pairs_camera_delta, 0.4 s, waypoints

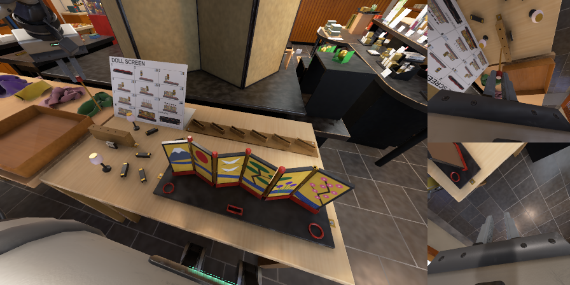R 510 59 273, 0 67 74, 65 -56 51, 24. L -417 -203 434, -25 44 86, -72 52 -47, 13. Base. Head 16 48. Camera 504, 0 -67 -74

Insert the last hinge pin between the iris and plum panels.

R: position x=+0 y=+0 z=+0 grip=+1 | L: position x=+143 y=+31 z=-41 rotation rx=-0.5 ry=+17.3 rz=+18.9 grip=-13
